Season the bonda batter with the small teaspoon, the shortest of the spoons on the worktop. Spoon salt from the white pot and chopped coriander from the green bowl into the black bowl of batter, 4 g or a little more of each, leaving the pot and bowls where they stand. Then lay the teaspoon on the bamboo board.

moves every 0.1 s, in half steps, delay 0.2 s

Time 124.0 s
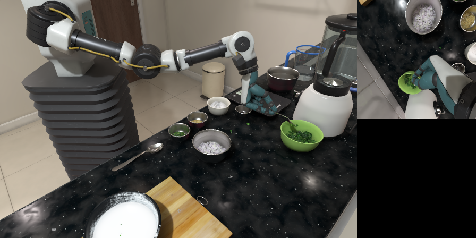C536 R568603399578546458450587502000t515540624i517551625m506545563r490543556l478541551e470574439

hold
hold
hold
hold
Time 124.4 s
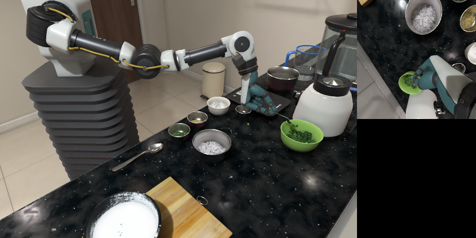C536 R568603399578546457450587502000t515540624i517551625m506545563r490543556l478541551e470574439

hold
hold
hold
hold
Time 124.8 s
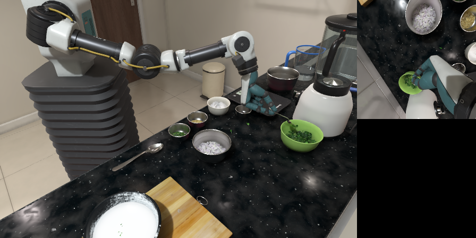C536 R568603399578546457450587502000t515540624i517551625m506545563r490543556l478541551e470574439

R512520490489492500500
R525546479477486501500
R526558475473484502500
R518550481477484501500
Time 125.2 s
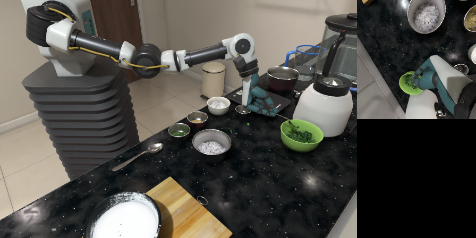C536 R571607397580543458450586494000t515540624i517551625m506545563r490543556l478541551e471573439

R507538490484488499500
R500532497487490499500
R497516500482488505500
R494506500476486511500
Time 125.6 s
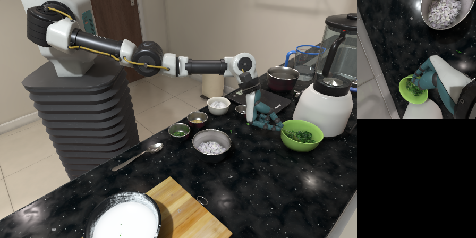C536 R574616394583538460451584479000t515540624i517551625m506545563r490543556l478541551e471572438

R484496499485492513500
R474494498496504513500
R467492497506512511500
R465492497512516511500
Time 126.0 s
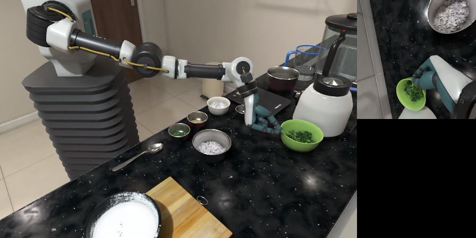C536 R572617393582541460445577468000t516540624i517551625m506545563r490543556l478541551e471573439

R463494496516516509500
R464494494516518506500
R464496494516518506500
R469494496516516504500
